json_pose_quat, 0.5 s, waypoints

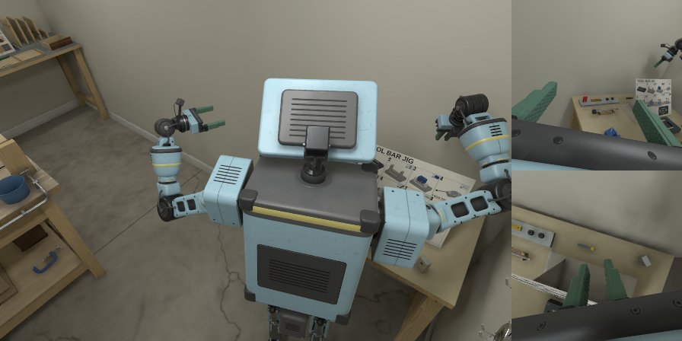R 512 -443 346, 39 6 -92, 14 -99 -1, 22. L 363 434 423, 68 -72 -9, -73 -69 -1, 110. Base. Camera -619 -42 1125, 69 23 -69, 27 -96 -5
{"right": {"position": [0.512, -0.443, 0.346], "rotation": [0.019, -0.978, -0.065, -0.199], "gripper": 0.022}, "left": {"position": [0.363, 0.434, 0.423], "rotation": [0.264, 0.677, -0.294, 0.621], "gripper": 0.110}, "base": [0.000, 0.000, 0.000]}

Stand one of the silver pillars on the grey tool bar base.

{"right": {"position": [0.535, -0.527, 0.267], "rotation": [0.040, -0.955, -0.132, -0.262], "gripper": 0.036}}
